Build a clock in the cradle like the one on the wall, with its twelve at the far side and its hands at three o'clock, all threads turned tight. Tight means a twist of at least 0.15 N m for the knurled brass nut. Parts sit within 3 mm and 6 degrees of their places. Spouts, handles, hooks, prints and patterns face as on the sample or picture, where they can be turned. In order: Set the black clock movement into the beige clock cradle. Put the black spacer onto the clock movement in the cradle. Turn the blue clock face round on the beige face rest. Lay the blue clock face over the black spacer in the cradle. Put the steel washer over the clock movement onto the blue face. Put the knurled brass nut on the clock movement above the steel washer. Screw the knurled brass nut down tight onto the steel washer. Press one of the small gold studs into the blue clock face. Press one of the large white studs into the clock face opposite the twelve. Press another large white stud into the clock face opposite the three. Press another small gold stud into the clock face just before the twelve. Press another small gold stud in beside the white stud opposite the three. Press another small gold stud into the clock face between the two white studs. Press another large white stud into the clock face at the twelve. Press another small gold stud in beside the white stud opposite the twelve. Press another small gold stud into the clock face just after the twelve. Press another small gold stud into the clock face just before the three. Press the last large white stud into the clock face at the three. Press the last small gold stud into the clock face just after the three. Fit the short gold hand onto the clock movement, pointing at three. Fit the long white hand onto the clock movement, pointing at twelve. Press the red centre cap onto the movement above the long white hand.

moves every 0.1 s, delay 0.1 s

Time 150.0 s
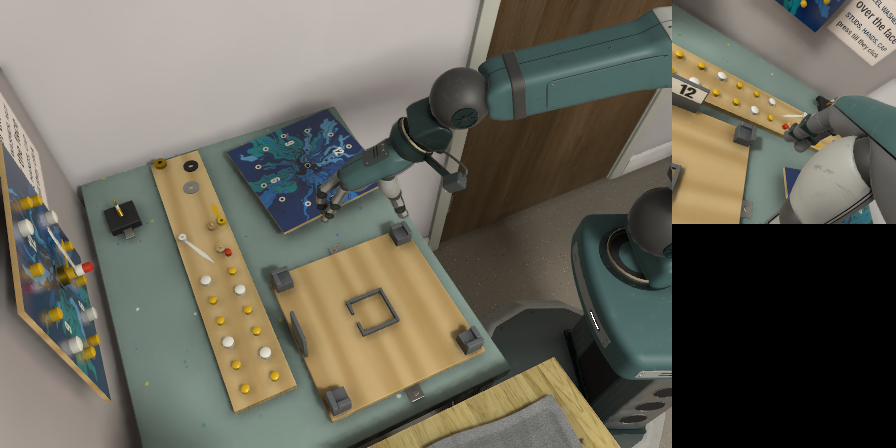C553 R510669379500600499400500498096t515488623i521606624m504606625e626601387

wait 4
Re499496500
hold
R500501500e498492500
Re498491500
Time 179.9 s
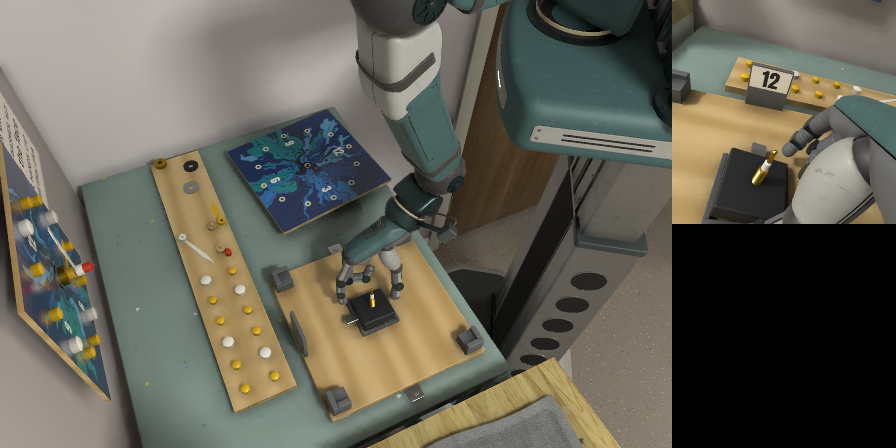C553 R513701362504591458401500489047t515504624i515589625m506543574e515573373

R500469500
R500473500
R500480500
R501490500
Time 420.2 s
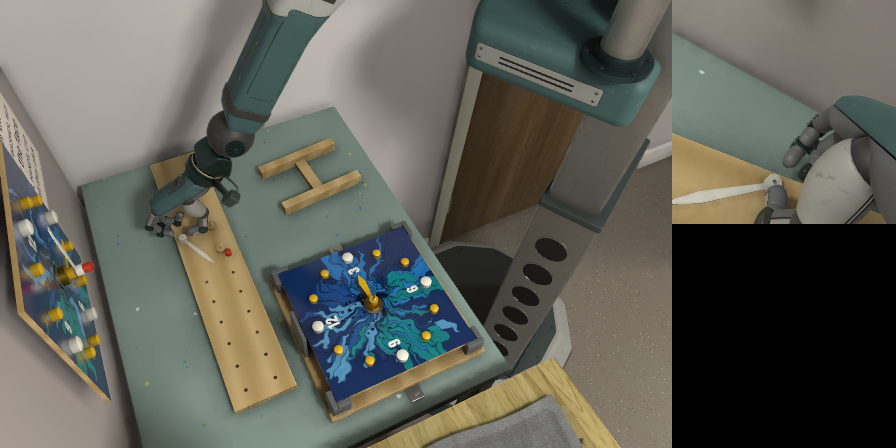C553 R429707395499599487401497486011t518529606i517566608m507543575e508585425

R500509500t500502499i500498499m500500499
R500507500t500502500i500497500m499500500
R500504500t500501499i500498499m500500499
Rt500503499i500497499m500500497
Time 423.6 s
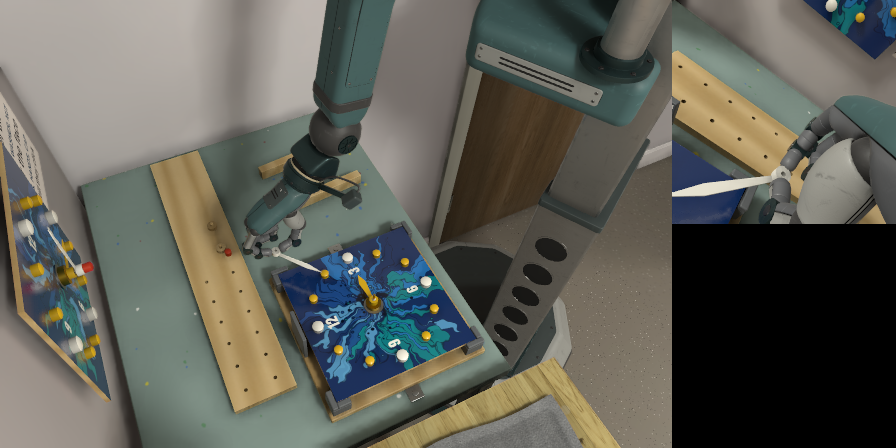C553 R478691374501599487408496461002t518535605i518560607m506544567e521557409

R551494475500490499500
R551496475500489500500
R551501476500489500500
R549505477500489499500
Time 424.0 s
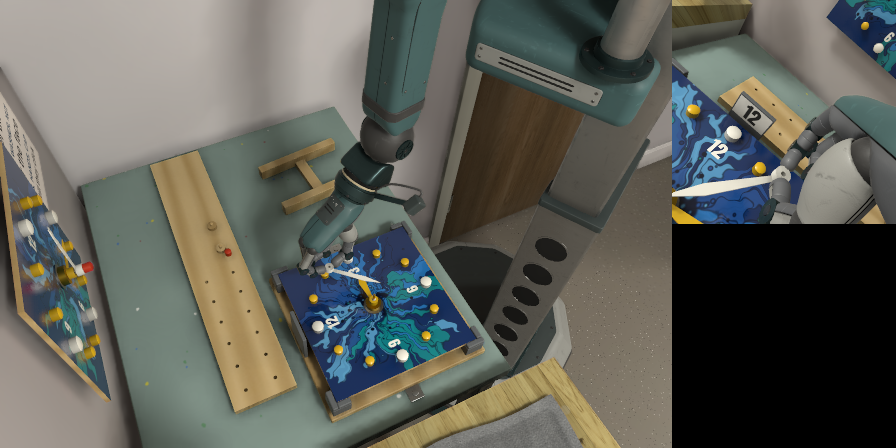C553 R499689365503599488415496447002t518535605i518560607m506544567e530552400

R539509481500491499500
R527511486500494500500
R515508493
R506502497500499500500
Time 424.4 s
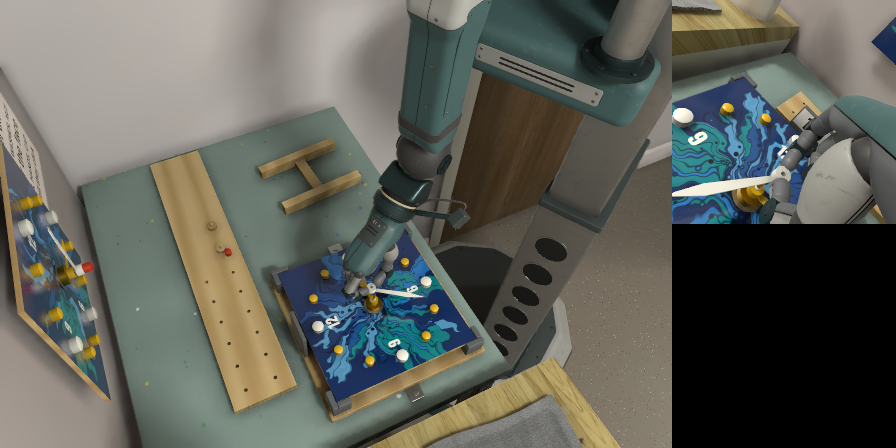C553 R514693358505599488422496437002t518535605i518560607m506544567e537554392

R501500499
hold
hold
R500503500
R501506500
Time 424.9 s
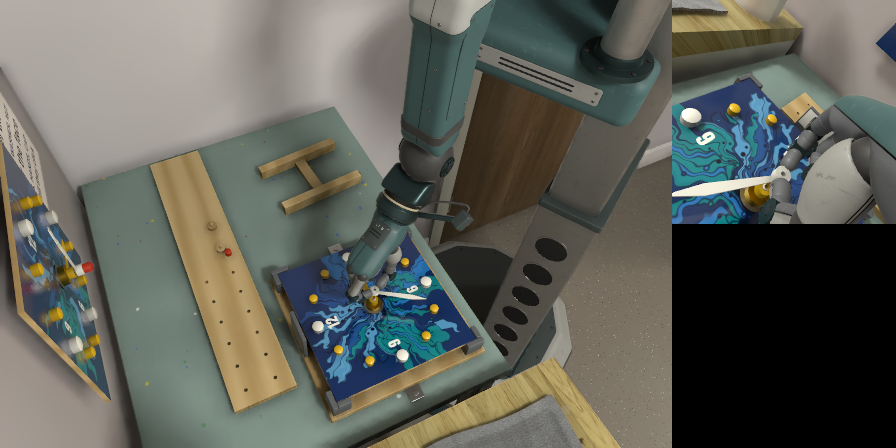C553 R514693358505599488423496437002t518535605i518560607m506544567e537555391

R501507500
R500507500
R500507500
R500506500
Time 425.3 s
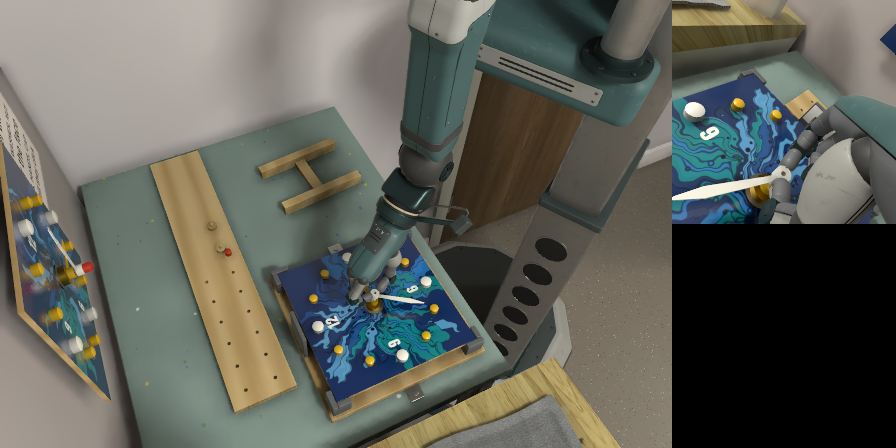C553 R514696358505599488423497437002t518535605i518560607m506544567e536557390

R500504500i500499500
R500501500500500500500t500499500i500501500
Rt500496502i500503500
hold
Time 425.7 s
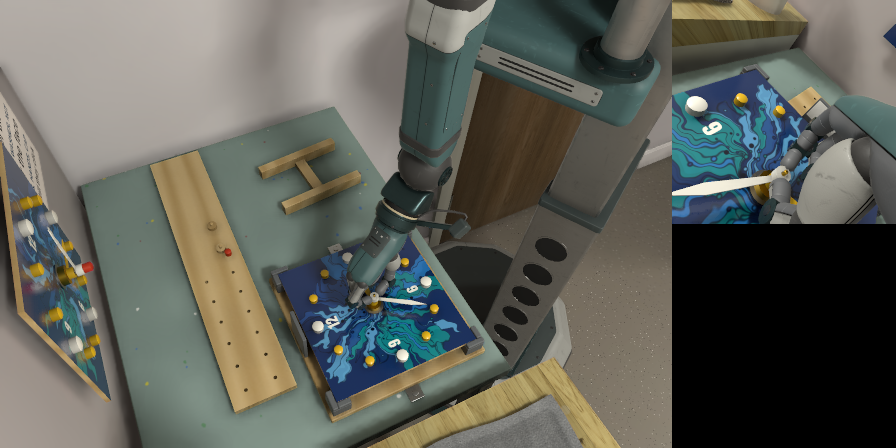C553 R514698358505599488423497437003t518535605i518561607m506544567e536559390

Rt500497500
Rt500498499m500500503
Ri499501500m500499505
Rt500499500m500500505
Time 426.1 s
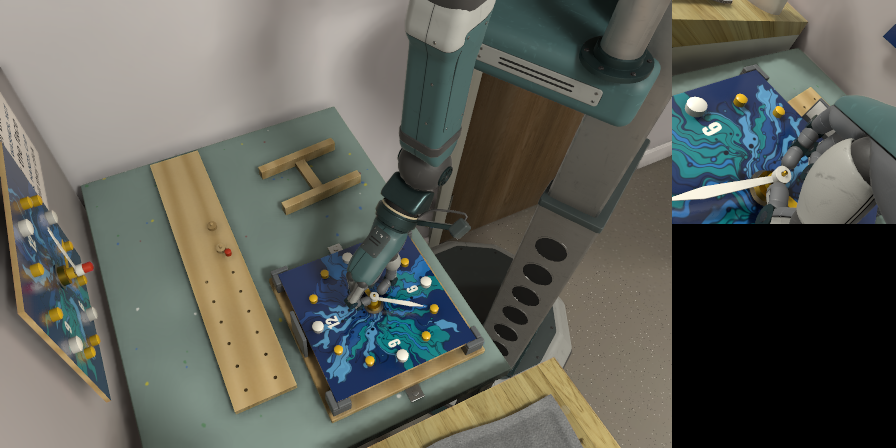C553 R514698358505599488423497437008t518531606i518564607m506544569e536559390

hold
Rm500500502
hold
hold
R504489503501499500500t500504500i500495500
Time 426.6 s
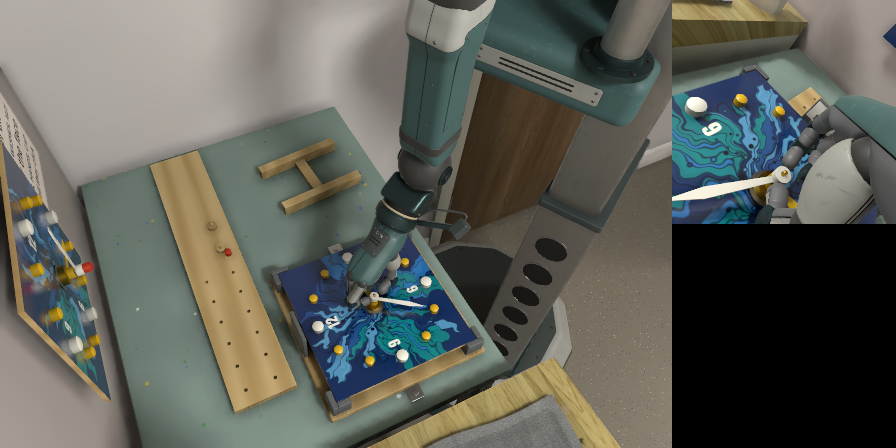C553 R514698358505599488423497437009t518530606i518565607m506543574e536559390

R508479505502496501500
R514481509504493502500t500504500i501495500
R520490513505491503500i500496500
R521506513506490503500i500497500
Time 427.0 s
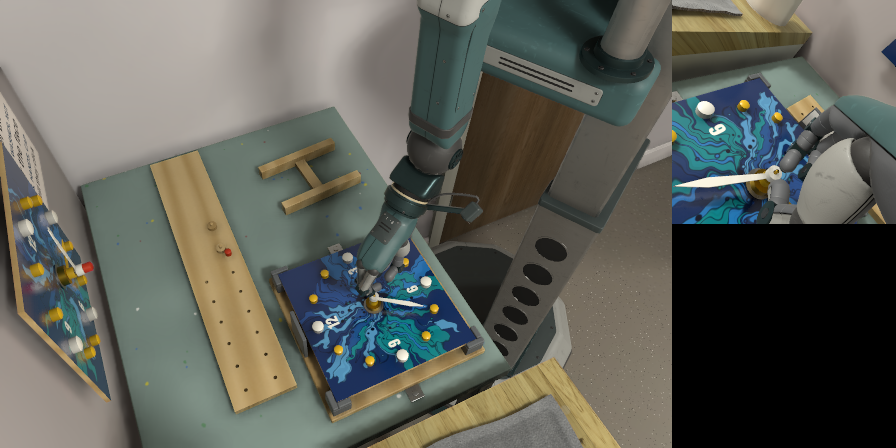C553 R519691361503600493427497431002t518534606i518560608m506543574e538552391

R519519511506490503500t500498500i500499500
R514523507504493502500t500500499i500498499m500500499
R509519501502496501500t500502500i500499500m500500501
R505511489501496500500t500501500i500498500m499500500
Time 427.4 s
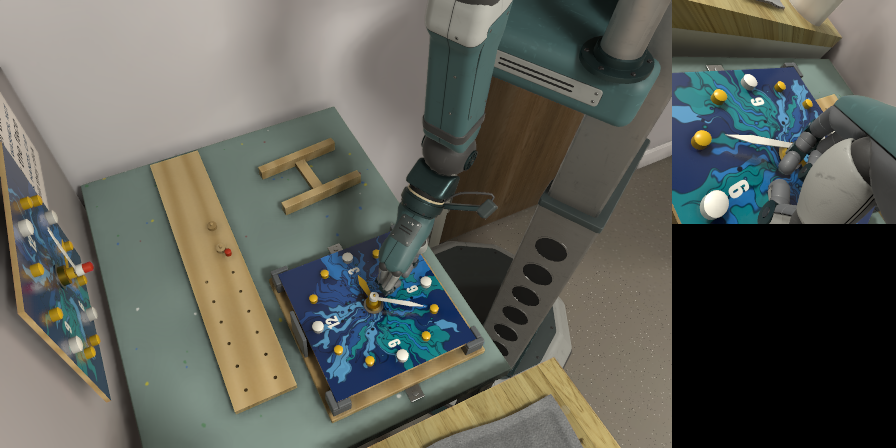C553 R525698365500600500436500423001t518534606i518557607m506543573e539556389

R501504477500496500500t500501500i500498500m500500498
R492501469500497500500i500499500m500501500
R483500466t500502499i500499499m500500499
R475499467t500501500i500501500m500500502
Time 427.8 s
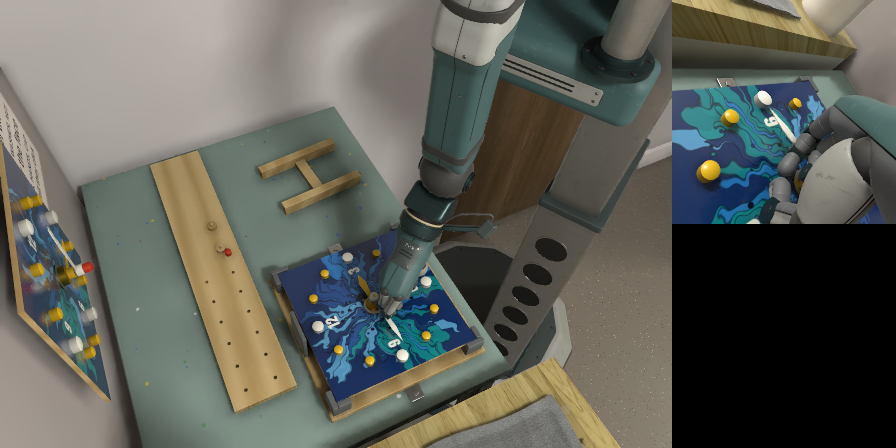C553 R524700355500600500440500420000t518536606i519556608m506543573e541559385

R470499472500502500500t500501501
R468500483500503500500
R470500493500504500500
R478499500499504501500
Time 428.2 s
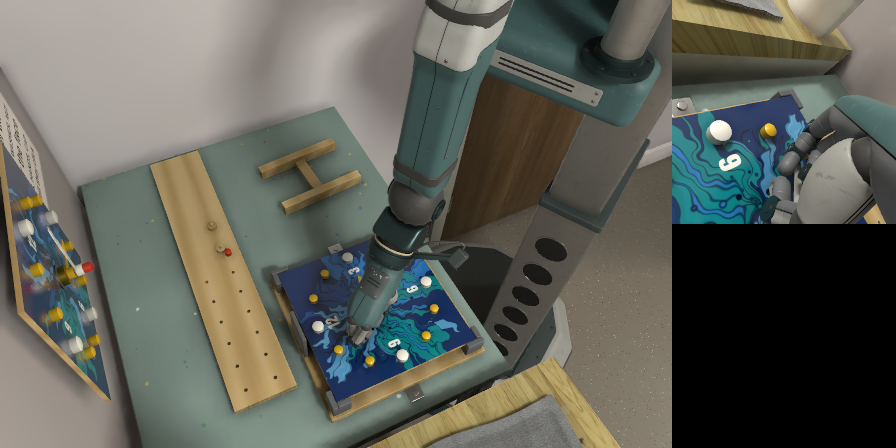C553 R511700345500600501438501421000t518537606i519557608m506543574e540562386

R486499505499503501500
R492500505
R495500503500501500500
R498500502
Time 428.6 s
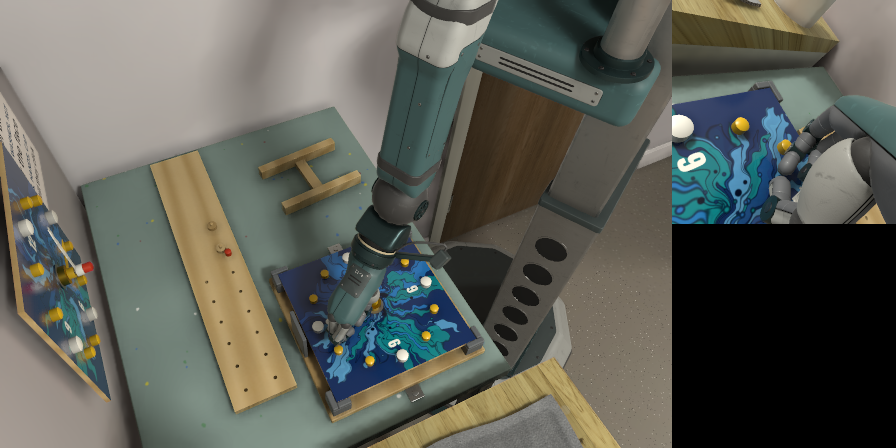C553 R506700346500600500435500424000t518537606i519557608m506543574e537563388

hold
hold
hold
R501495500
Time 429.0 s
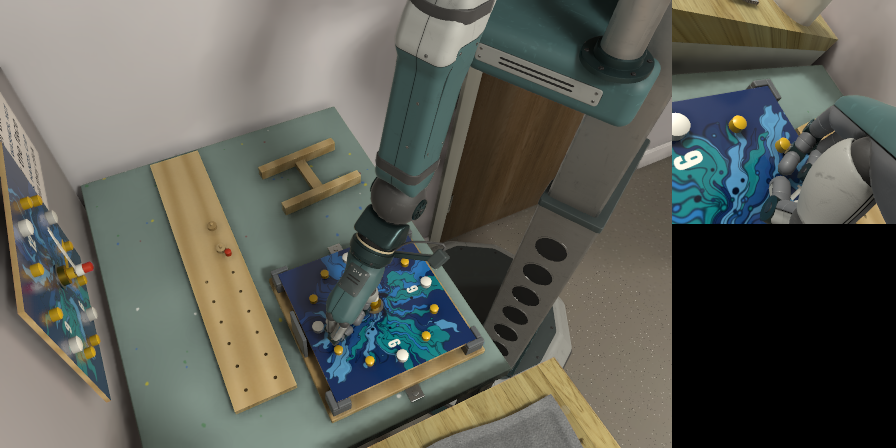C553 R505700346500600500435500424000t518537606i519557608m506543574e537563388

R503490500
R506486504
R510486512499500501500
R514487520
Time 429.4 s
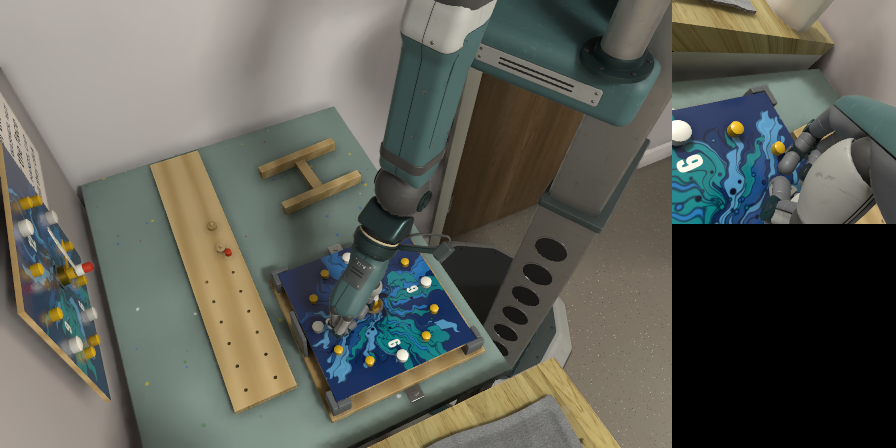C553 R507696347500600500435500424000t518537606i519557608m506543574e538559389

R517491525499501501500
R515497521498501501500
R511504514
R505506507500500501500
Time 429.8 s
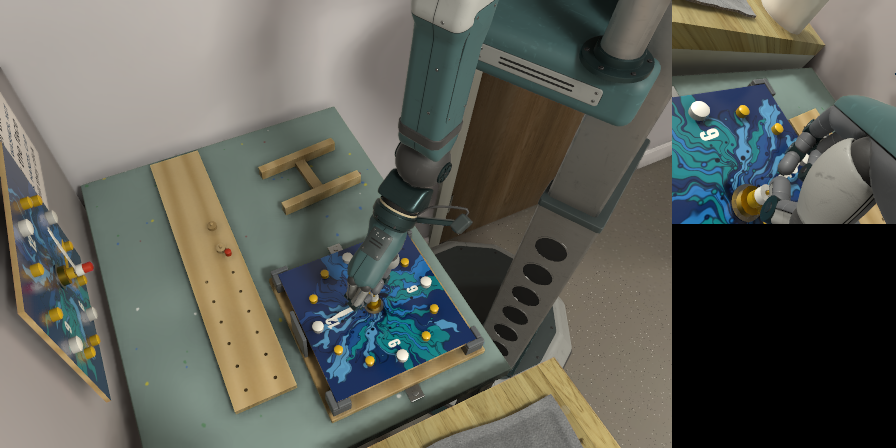C553 R513693356498600497434496425000t518537606i519557608m506543574e538554391

R501505503
R500504501500500500500
hold
R500502500
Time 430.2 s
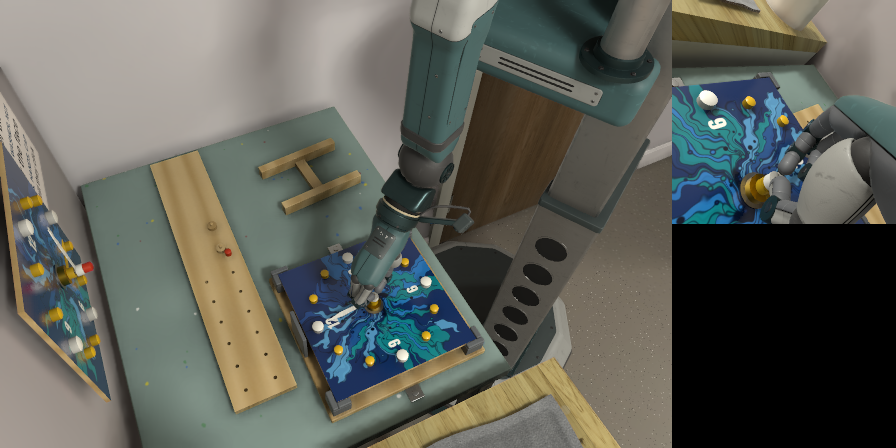C553 R514695358497600497434496425000t518537606i519557608m506543574e538556390

R500502500
hold
hold
R500501500
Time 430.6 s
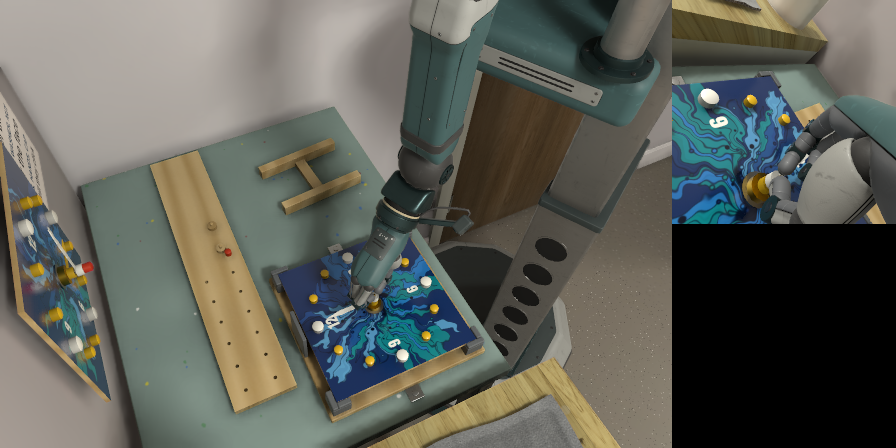C553 R514696358497600497434496425000t518537606i519557608m506543574e537557390

R500502500
R501504500
R501507500
hold
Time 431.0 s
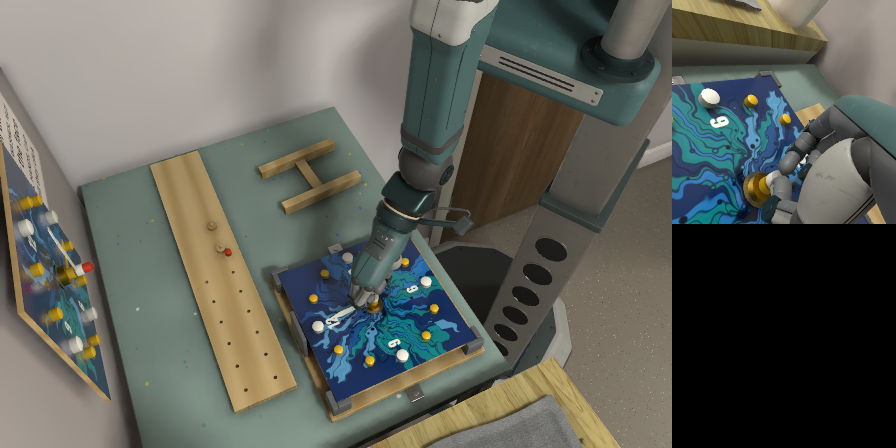C553 R514696357497600497434496425000t517537605i519557607m506543574e537557390

Rt500498501
Rt501501500i500498500m500500499
Rt501505498i501495498m500500497
R500504501t501506498i501494498m500500498
R500499501t501502499i500498499
